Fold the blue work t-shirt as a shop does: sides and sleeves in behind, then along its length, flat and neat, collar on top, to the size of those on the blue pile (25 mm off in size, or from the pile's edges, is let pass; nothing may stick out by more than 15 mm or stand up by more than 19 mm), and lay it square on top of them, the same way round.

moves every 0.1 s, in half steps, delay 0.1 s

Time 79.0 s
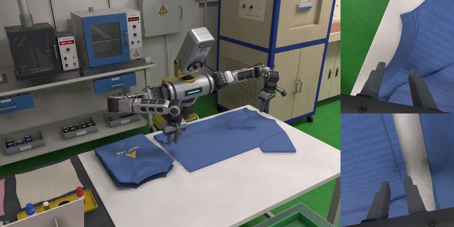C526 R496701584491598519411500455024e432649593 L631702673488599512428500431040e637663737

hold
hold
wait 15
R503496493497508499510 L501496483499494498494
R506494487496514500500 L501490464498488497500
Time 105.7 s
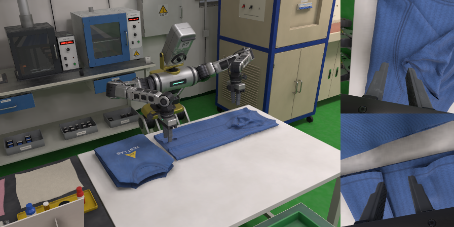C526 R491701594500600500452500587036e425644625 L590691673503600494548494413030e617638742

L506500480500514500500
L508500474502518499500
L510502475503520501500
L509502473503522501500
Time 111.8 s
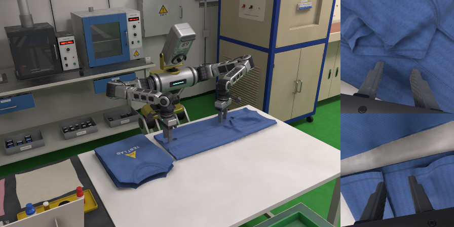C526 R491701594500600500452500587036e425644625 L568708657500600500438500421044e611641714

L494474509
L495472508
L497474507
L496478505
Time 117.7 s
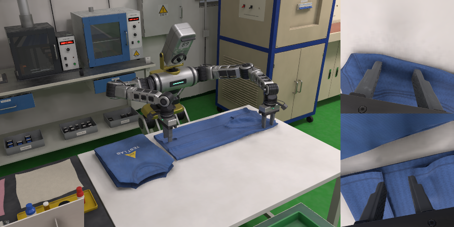C526 R490701594500600500452500587036e425644625 L629711639500600500414500449050e612653709

L502484496
L501476497
L500472500
L500474500
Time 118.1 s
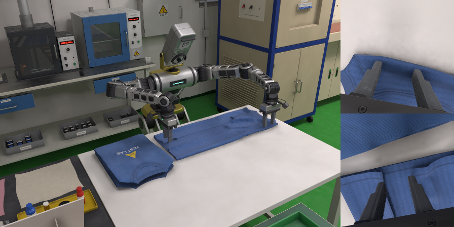C526 R491701594500600500452500587036e425644625 L629708638500600500414500449050e612652708

L500478500
L498480501500498500500
L498480504
L494482506500498500500
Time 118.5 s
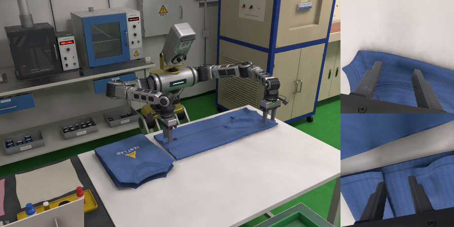C526 R491701594500600500452500587036e425644625 L629703638500600500414500449050e611650708

L493482507
L490484506500498500500
L488484507
L489484509500498500500
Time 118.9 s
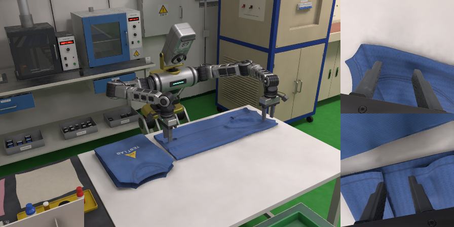C526 R490701594500600500452500587036e425644625 L628699640500600500415500447050e612648710

L489486509
L487488510501498502500
L486488511
L487490510500498500500
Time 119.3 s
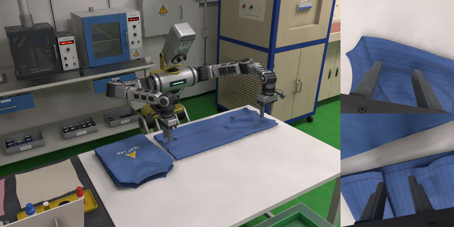C526 R491701594500600500452500587036e425644625 L625696642500600500416500446050e612647713

L487492510
L487492510
L487492510
L487492510
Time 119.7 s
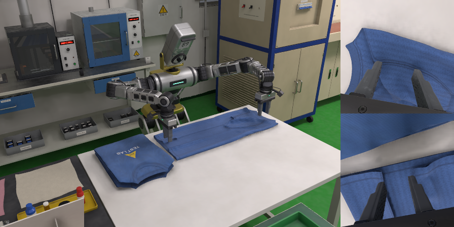C526 R491701594500600500452500587036e425644625 L622694644500600500416500445050e613645715

L489494509500498500500
L489494509
L488494507
L493496504
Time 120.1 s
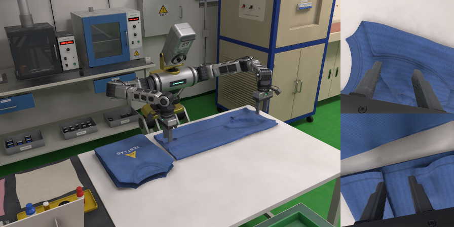C526 R491701594500600500452500587036e425644625 L620693646500600500417500445050e614644718

hold
hold
L489502509
L476504518
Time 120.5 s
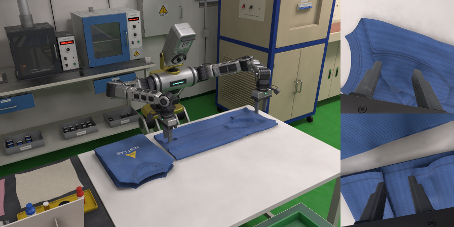C526 R491701594500600500452500587036e425644625 L619692646500600500417500445050e614644718

L468502524e507492526
L463502528501502502500
L458504531
L453506534500502500500
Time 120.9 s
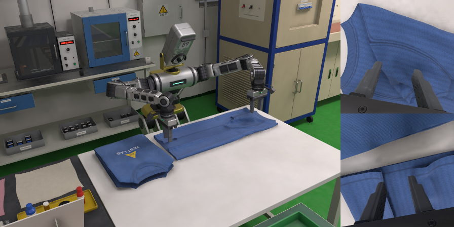C526 R490701594500600500452500587036e425644625 L613693651500600500416500445050e616643723

L449506536500502500500
L448506537
L448506537501504502500
L452506537
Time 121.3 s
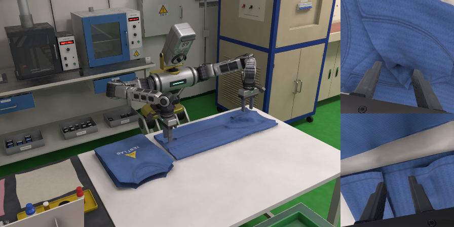C526 R490701594500600500452500587036e425644625 L602694658500600500416500446050e617644729

L457504534e502494518
L461504529
L465504524500502500500
L472504520
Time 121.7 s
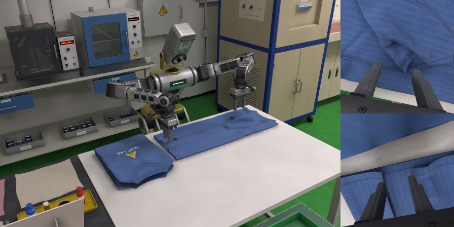C526 R490701594500600500452500587036e425644625 L591695666500600500415500448050e618643733

L484500512
hold
L500500500
hold
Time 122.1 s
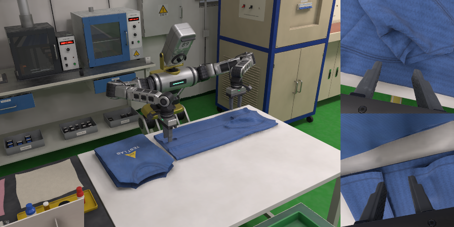C526 R491701594500600500452500587036e425644625 L588695668500600500414500448050e618643734

L499502498502500499484
L496506493
L493510485
L492514479
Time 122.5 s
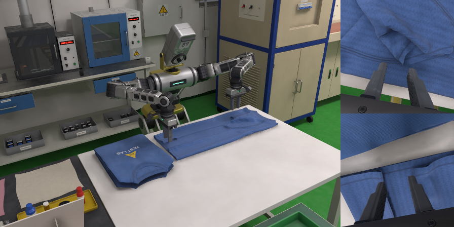C526 R490701594500600500452500587036e425644625 L588696667500600501414500448034e618643733

L492518479
L493524481500502500500
L494526483
L495528489
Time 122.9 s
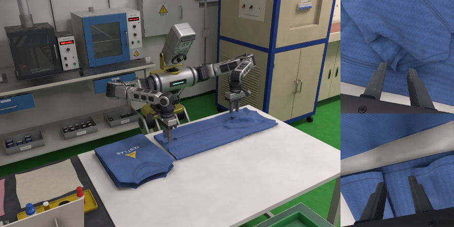C526 R491701594500600500452500587036e425644625 L586701662500600501414501449034e617644727

L500530496
L500530500
L500528500
L500526500e501504497
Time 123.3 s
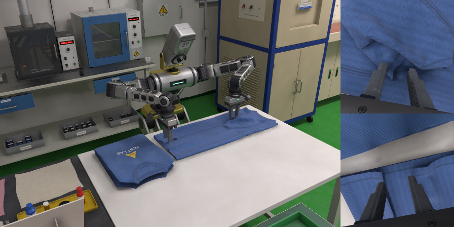C526 R491701594500600500452500587036e425644625 L586707662500600501414500449034e617647726

L500522500
hold
L500504500
hold
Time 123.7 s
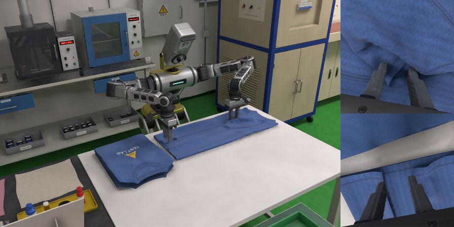C526 R490701594500600500452500587036e425644625 L586710662500600501414500449034e618647726

hold
L500500500500500500497
hold
L500500500500500500497
hold
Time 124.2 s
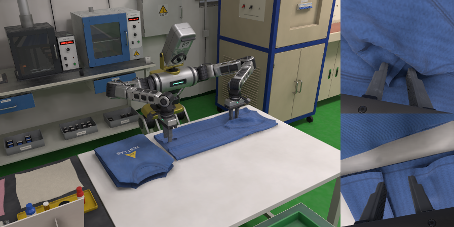C526 R490701594500600500452500587036e425644625 L586710662500600501414500449028e618647726

L500500500500500500497
hold
L500500500500500500497
hold
